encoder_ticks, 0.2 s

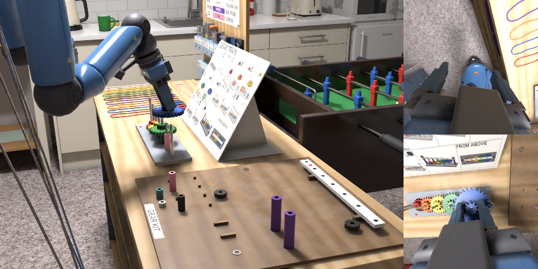R joints -29 -4 118 -14 -99 38, 432 -76 154, 33 -8 -94, -22 -97 0, 33. L joints 50 12 101 0 -113 -13, 350 539 154, 0 0 -100, 60 -80 0, 94. Torso joints 768. Base. Camera -214 -1207 524, 52 78 -34, 83 -56 -3
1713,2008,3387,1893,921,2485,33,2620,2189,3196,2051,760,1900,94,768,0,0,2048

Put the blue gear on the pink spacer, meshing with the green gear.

1695,2008,3364,1893,939,2506,1,2620,2188,3196,2051,760,1900,94,768,0,0,2048
